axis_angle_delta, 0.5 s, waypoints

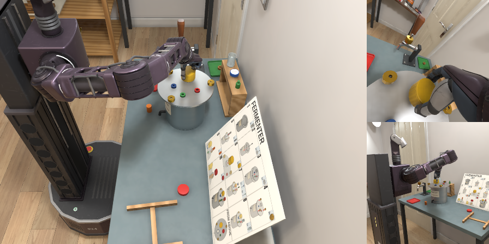R 495 43 957, 0 -1 -100, 57 82 -1, 53, tips 12 5 104, 20 71 105, 5 70 105, -8 34 55, -18 33 50. Base. Camera 453 -858 1722, 2 65 -76, 100 -2 1

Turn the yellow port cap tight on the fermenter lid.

position: 0.0 0.0 0.0; rotation: 0.00 -0.01 -1.00 39.1; gripper: 3.4; thumb: 0.2 2.2 -0.2; index: -0.1 -1.0 -0.1; middle: 0.0 -1.0 -0.2; ring: 0.0 0.0 -0.4; little: 0.2 0.0 -0.3
base: 0.0 0.0 0.0
